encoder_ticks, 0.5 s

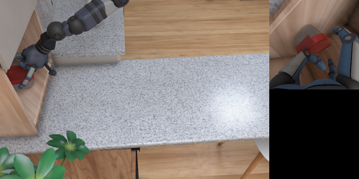R joints 72 34 45 16 -35 3, 129 -635 131, 0 -71 -70, 1 -70 71, 42, tips 0 27 98, 73 0 147, 0 86 147, -74 0 147. Torso joints 546. Base. Camera 936 -353 842, -64 15 -75, 23 97 0
2863,2440,2563,2232,1655,2086,42,0,27,98,73,0,147,0,86,147,-74,0,147,546,0,0,2048

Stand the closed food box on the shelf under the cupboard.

2834,2348,2785,2295,1530,2034,42,0,27,99,72,0,146,0,86,147,-72,0,147,546,0,0,2048
